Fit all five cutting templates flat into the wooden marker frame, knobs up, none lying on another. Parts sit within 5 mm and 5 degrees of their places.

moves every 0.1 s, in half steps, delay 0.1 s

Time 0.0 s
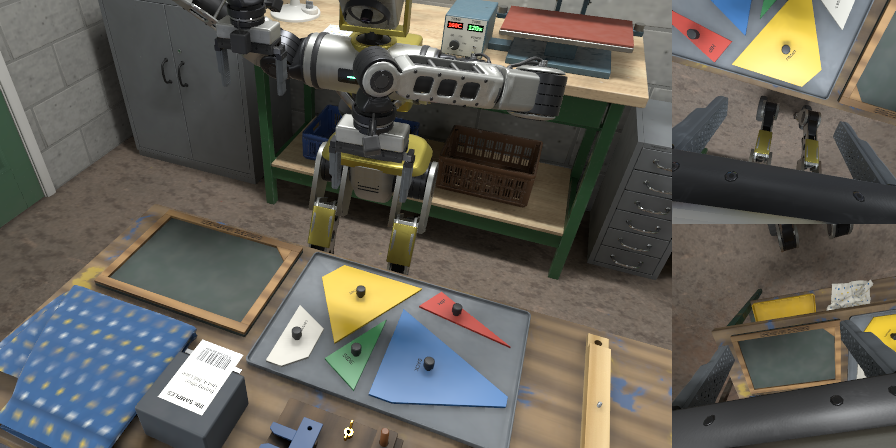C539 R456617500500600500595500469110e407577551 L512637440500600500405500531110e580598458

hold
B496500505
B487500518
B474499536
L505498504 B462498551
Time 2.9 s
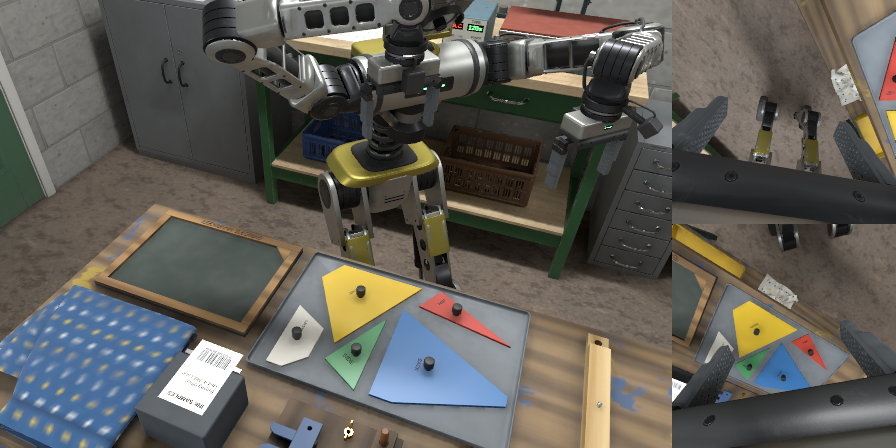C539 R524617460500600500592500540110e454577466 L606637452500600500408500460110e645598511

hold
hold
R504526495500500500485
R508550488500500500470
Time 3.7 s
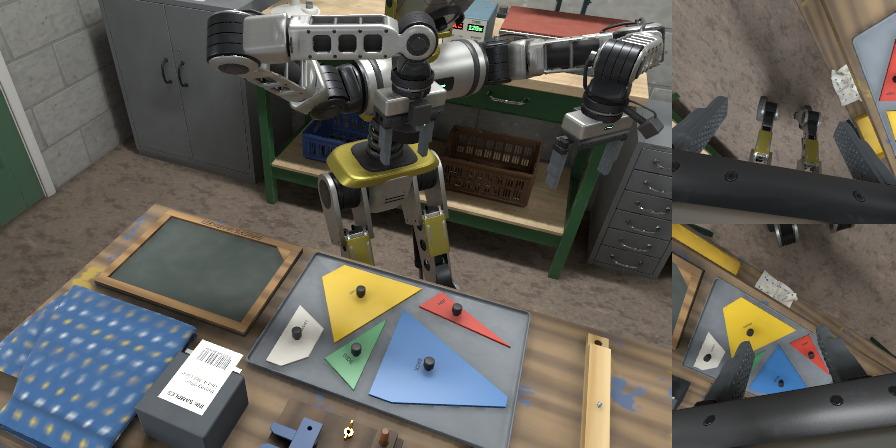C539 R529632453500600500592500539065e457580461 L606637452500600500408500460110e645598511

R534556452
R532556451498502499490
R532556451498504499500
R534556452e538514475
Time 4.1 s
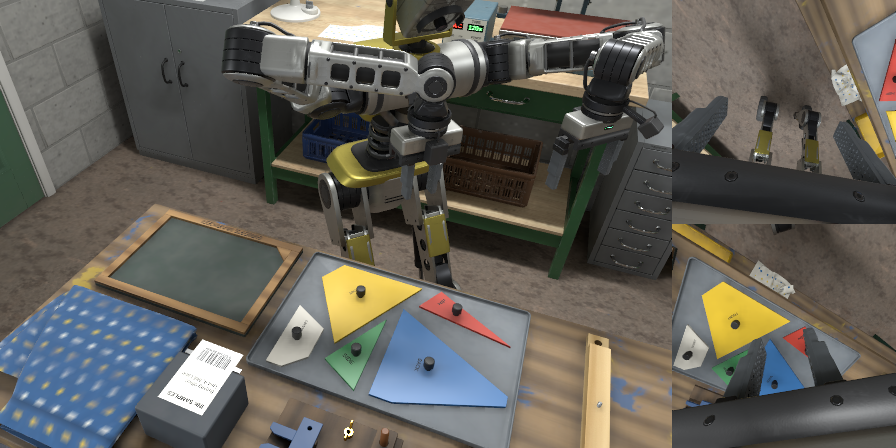C539 R536644443500600500593500537040e465583454 L606637452500600500408500460110e645598511

R534556452e541514475
R532556451498502499500e541520475
R531556453e541524475
R531556453500502500500e542526476
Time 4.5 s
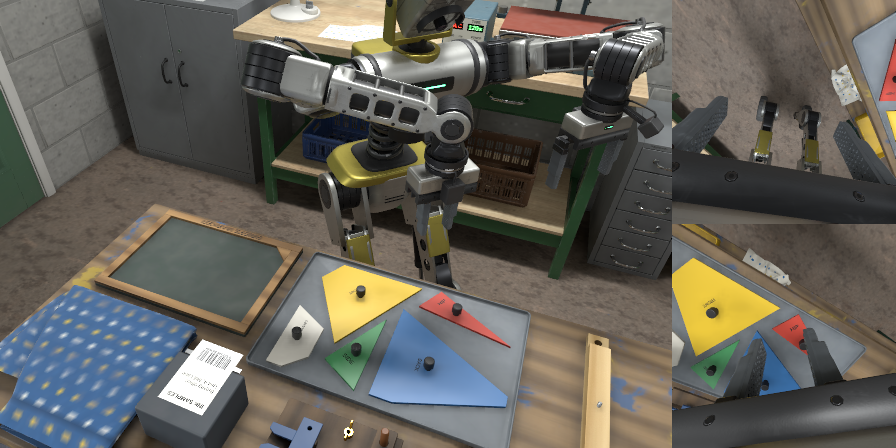C539 R542654434500600500593500536040e472586450 L606637452500600500408500460110e645598511

R534556452500502500500
R534558452
R532556454498502499500
R530554457498504499500
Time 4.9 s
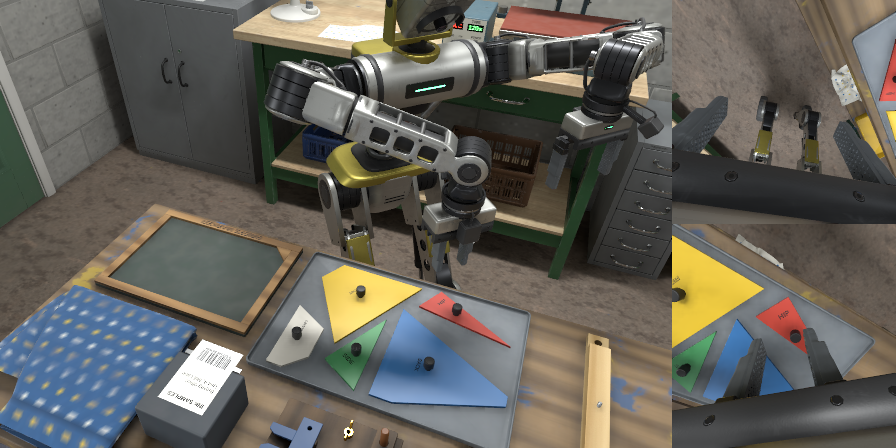C539 R550668423500600501594500535040e483594443 L606637452500600500408500460110e645598511

R522552466
R514546478
R506532490
R503518497
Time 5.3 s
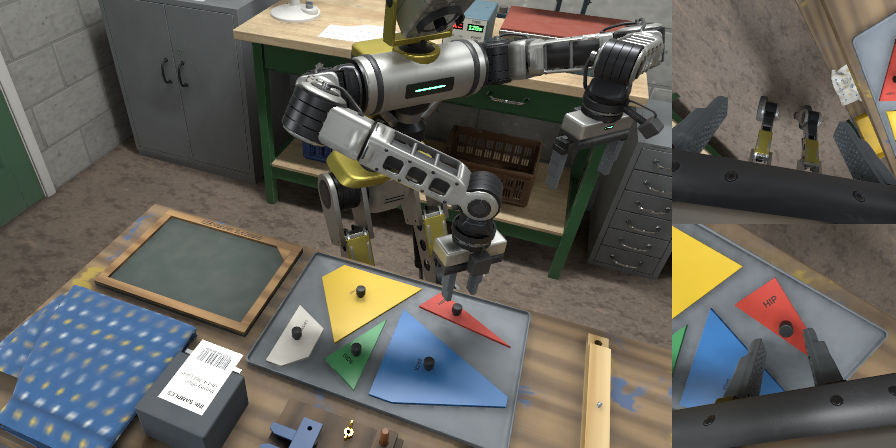C539 R553678417500600500594500533040e489600441 L606637452500600500408500460110e645598511

R501508498
hold
hold
hold
R500514500
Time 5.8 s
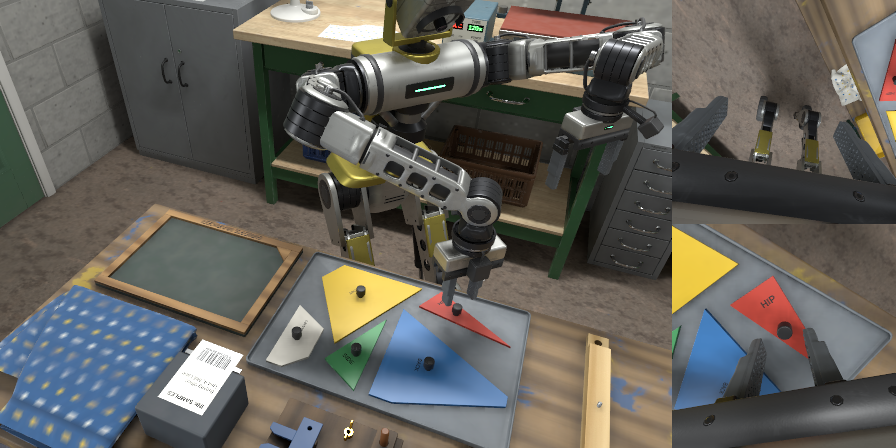C539 R554679417500600500594500533040e489601440 L606637452500600500408500460110e645598511

R500528500e510506498
R500538500
R501534498
R501526498
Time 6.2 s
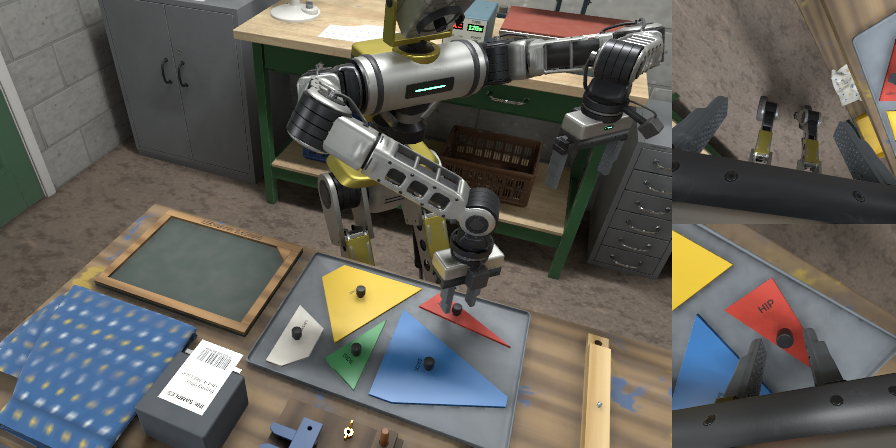C539 R554685417500600500594500533040e490602440 L606637452500600500408500460110e645598511

R500516500
hold
R500502500
hold
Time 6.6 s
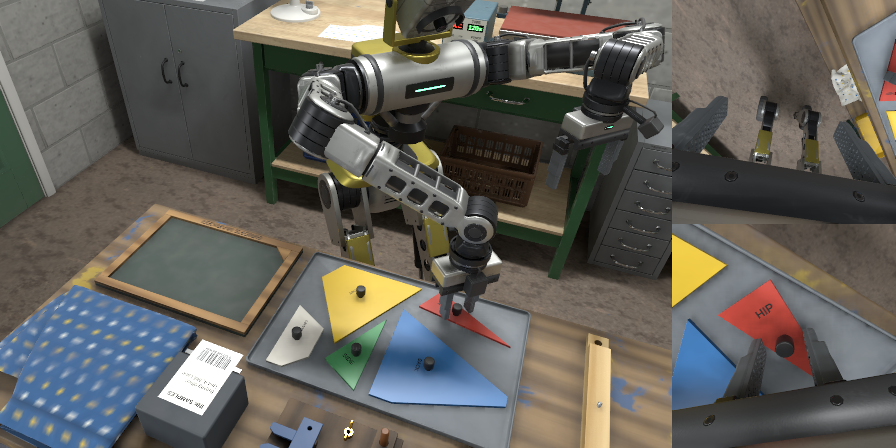C539 R554688417500600500594500533040e491604439 L606637452500600500408500460110e645598511

R500500500500500500468
hold
hold
hold
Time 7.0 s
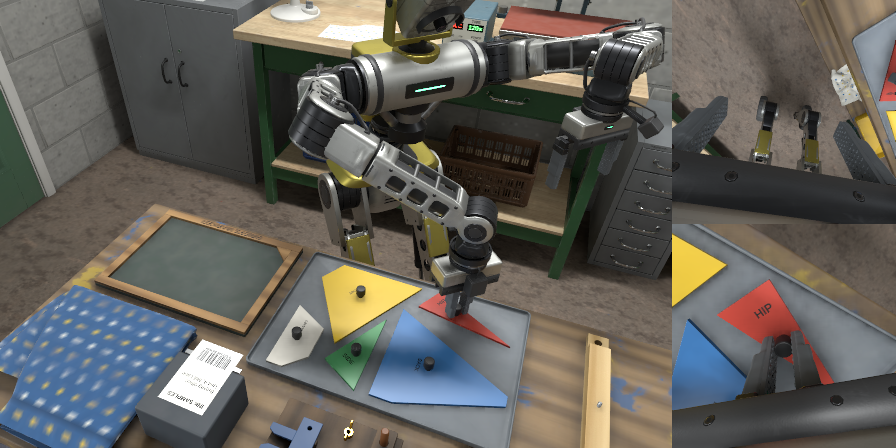C539 R554688417500600500594500533016e491604439 L606637452500600500408500460110e645598511

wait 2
R500490500
R500478500500502500500
R490462502500508500500
R476454506500518500500
R451460510500536500500
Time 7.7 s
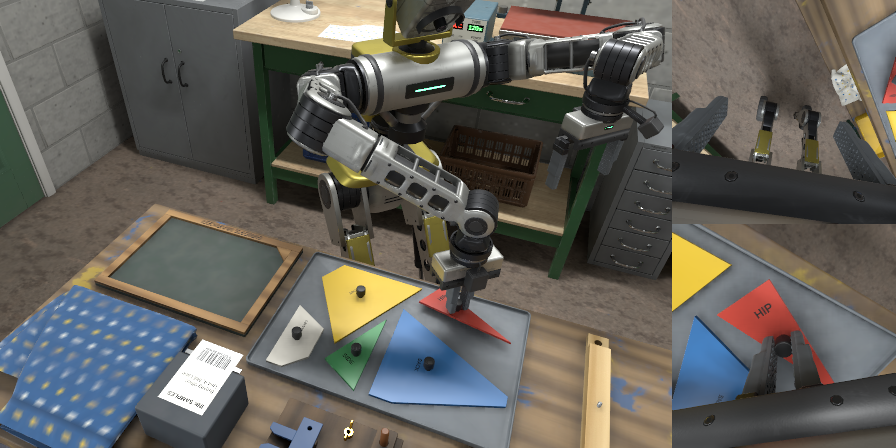C539 R553683417500600500595500531016e489602440 L606637452500600500408500460110e645598511

R426476515502556501500e423486512
R406490519502570501500e403504514
R398496520502578501500e395514520
R395498520500580500500e391526527
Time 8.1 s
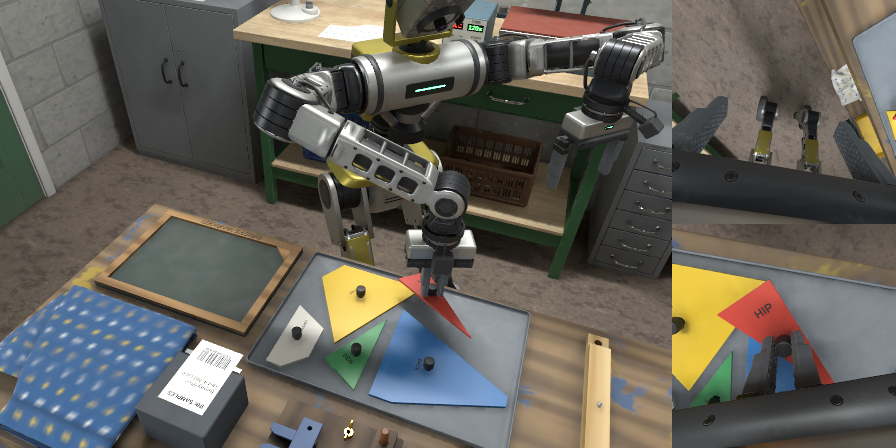C539 R536677421500600500599500487016e468600444 L606637452500600500408500460110e645598511

R397500521500580500500e392532536
R397502521502580501500e395538544
R395500520502580501500e400538554
R395500520502580501500e408542560
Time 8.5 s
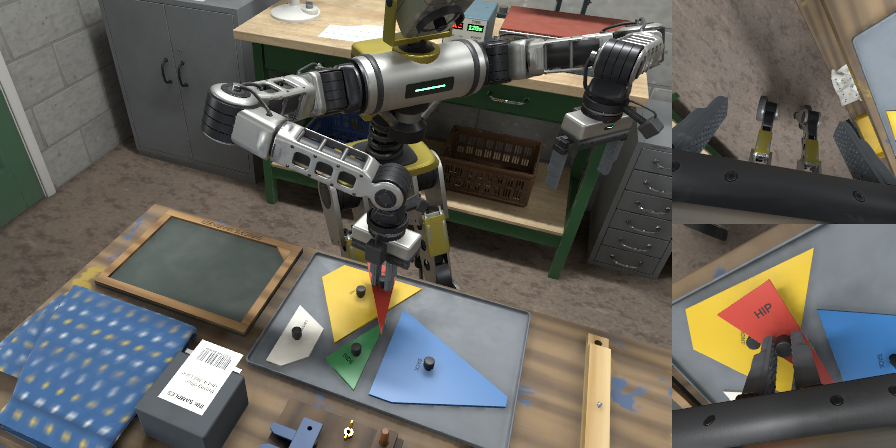C539 R514677425501600500575500434016e445608453 L606637452500600500408500460110e645598511

R397500521500580503500e412554567
R395500520500580503500e423554573
R394500521502580501500
R397500521502580501500
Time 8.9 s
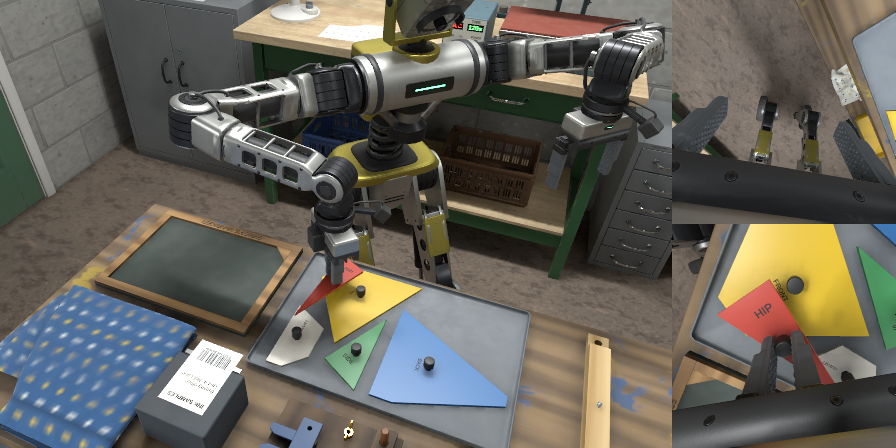C539 R491677429500600500525500403016e428619470 L606637452500600500408500460110e645598511

R395500520502580501500
R395500520500580503500
R395500520500580503500
R395500520502580501500e480556581
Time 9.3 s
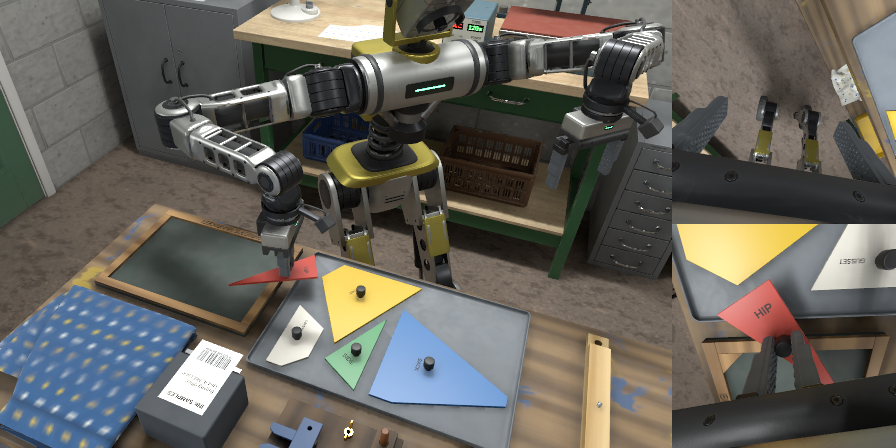C539 R469677434500600500467500406016e419631488 L606637452500600500408500460110e645598511

R395500520502580501500e485544578
R395502520502580501500e488516572
R395500520500580503500e489492567
R395500520500578503500e490476563
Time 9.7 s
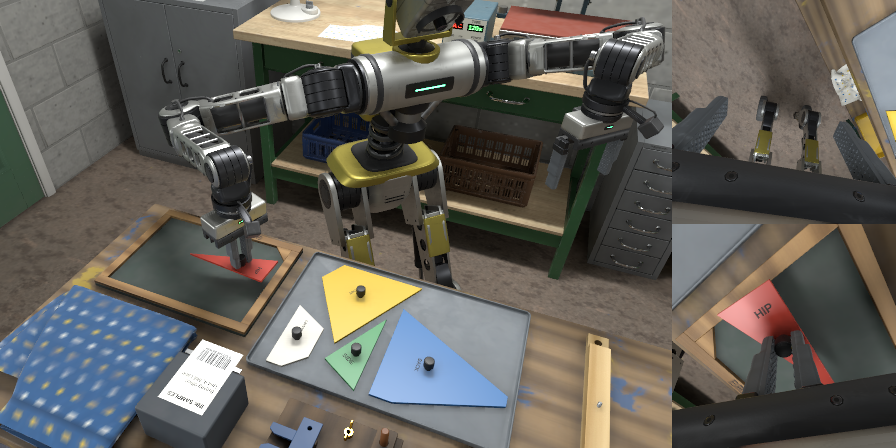C539 R446677439501600501419501441016e416636504 L606637452500600500408500460110e645598511

R395498517499578502500
R394498519499580502500
R395500520500580503500e500486534
R397506521502578501500
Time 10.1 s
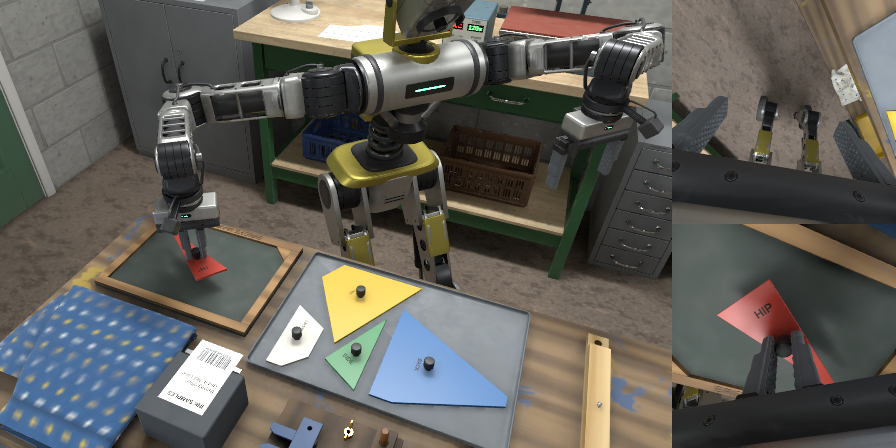C539 R427677442500600500401500488016e416634513 L606637452500600500408500460110e645598511

R398510520500578500500
R402522518499574502500
R412530516500566503500e500506503
R439528513500548503500
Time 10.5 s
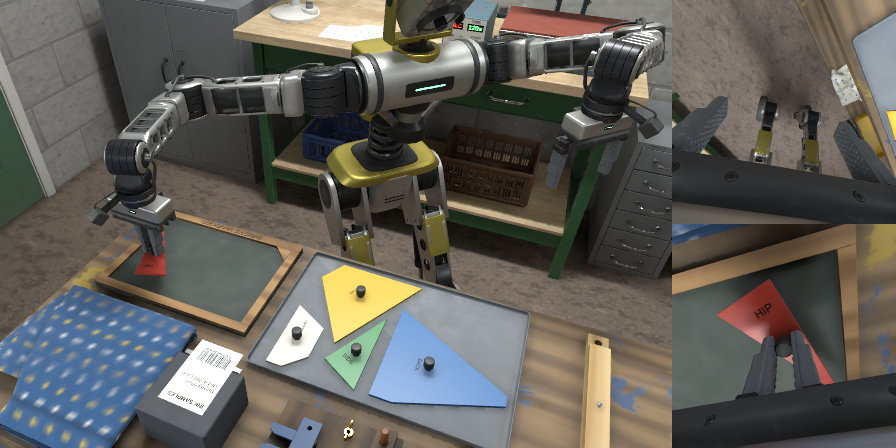C539 R405680447501600500410500544016e416632517 L606637452500600500408500460110e645597511

R465520507499528502500
R485510502
R496504499500502500500
hold
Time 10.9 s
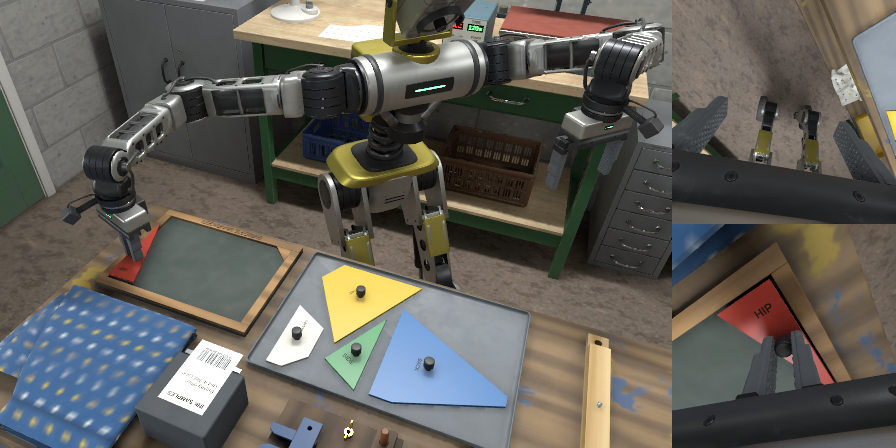C539 R396684448500600500424500565016e416633518 L606636452500600500408500460110e645598511

hold
R503508500
R501514498
R497512497
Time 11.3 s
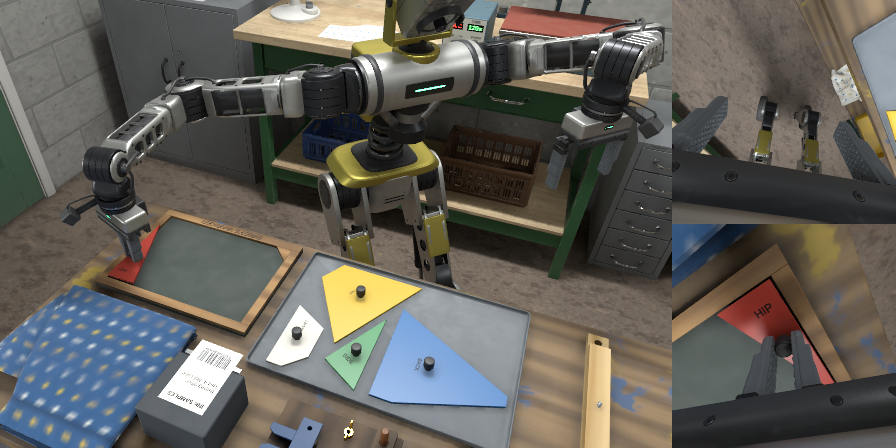C539 R396685448500600500424500565016e416633517 L606637452500600500408500460110e645598511

R494504495
R497502497
R498504499
hold
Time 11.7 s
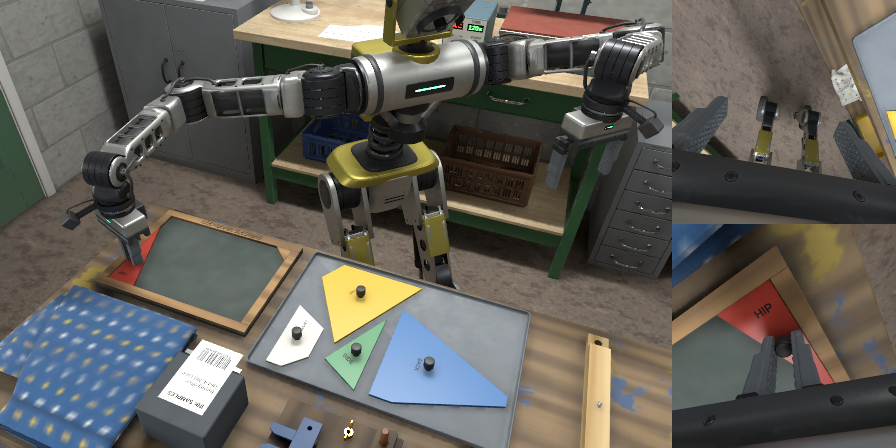C539 R395687448500600500424500565016e416633517 L606637452500600500408500460110e645598511

R501504498
hold
hold
R500500500500500500500
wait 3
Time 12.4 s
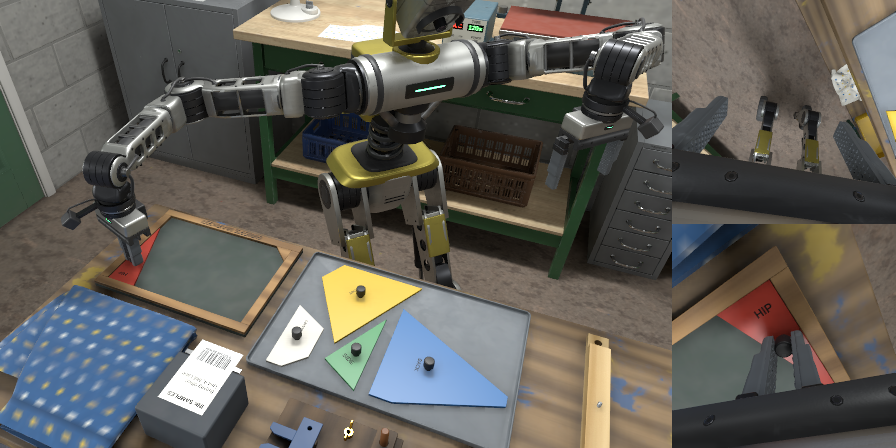C539 R395687448500600500424500565016e416633517 L606637452500600500408500460110e645598511

R498500499500500500512
hold
hold
hold
R502498501500500500512
